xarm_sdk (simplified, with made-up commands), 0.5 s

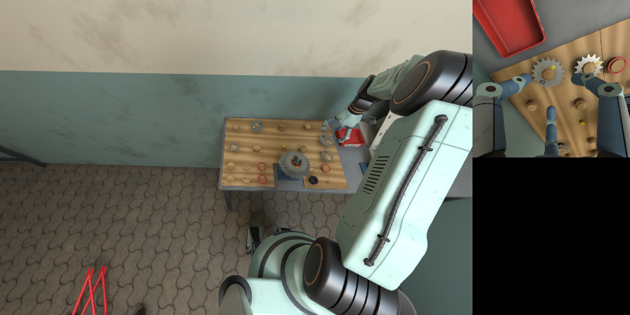R 520 -250 880, -1 0 -100, -64 77 1, 73, tips 0 -44 147, 38 22 147, -38 22 147. Base. Camera 37 212 1507, 46 2 -89, 4 -100 0
arm.set_servo_cartesian([519.7, -250.5, 880.4, 179.6, -0.2, -140.5])
arm.set_gripper_position(435)
arm.move_thumb(0.0, -44.4, 146.6)
arm.move_index(38.3, 22.3, 146.5)
arm.move_middle(-38.5, 22.3, 146.8)
base.move(0.0, 0.0, 0.0)

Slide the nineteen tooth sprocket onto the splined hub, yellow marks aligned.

arm.set_servo_cartesian([524.0, -255.2, 838.0, 179.9, 0.2, -139.0])
arm.set_gripper_position(436)
arm.move_thumb(0.0, -44.1, 146.5)
arm.move_index(38.6, 22.6, 147.1)
arm.move_middle(-38.8, 22.5, 146.8)
base.move(0.0, 0.1, 0.0)
